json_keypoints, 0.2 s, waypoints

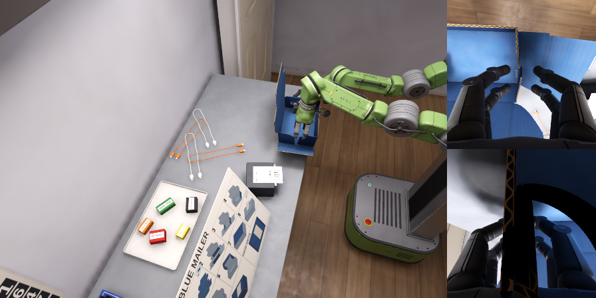R 662 -97 36, 69 6 -72, -9 100 0, 5, tips 19 -10 145, 18 11 145, -18 10 145, -18 -10 145. L 607 141 107, 7 1 -100, -9 100 0, 36, tips 18 26 147, 18 -26 147, -18 -26 147, -18 26 147. Base. Camera 579 966 1036, 27 -55 -79, -94 -32 -9
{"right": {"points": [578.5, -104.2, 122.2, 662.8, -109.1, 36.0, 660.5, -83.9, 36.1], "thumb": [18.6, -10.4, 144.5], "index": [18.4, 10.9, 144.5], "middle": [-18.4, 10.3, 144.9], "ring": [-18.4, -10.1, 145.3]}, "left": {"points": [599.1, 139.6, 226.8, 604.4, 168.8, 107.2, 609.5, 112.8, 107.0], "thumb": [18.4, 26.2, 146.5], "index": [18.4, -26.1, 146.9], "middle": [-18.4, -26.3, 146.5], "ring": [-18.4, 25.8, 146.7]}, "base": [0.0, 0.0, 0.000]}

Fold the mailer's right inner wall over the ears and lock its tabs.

{"right": {"points": [578.5, -104.3, 121.6, 662.6, -106.6, 35.5, 660.8, -86.6, 35.6], "thumb": [18.6, -6.0, 142.7], "index": [18.4, 4.6, 142.3], "middle": [-18.4, -0.9, 140.1], "ring": [-18.4, 2.1, 139.7]}, "left": {"points": [599.7, 139.5, 222.3, 604.9, 168.4, 102.7, 609.9, 113.2, 102.5], "thumb": [18.4, 25.1, 146.5], "index": [18.4, -24.6, 146.8], "middle": [-18.4, -26.0, 146.0], "ring": [-18.4, 24.3, 146.8]}}
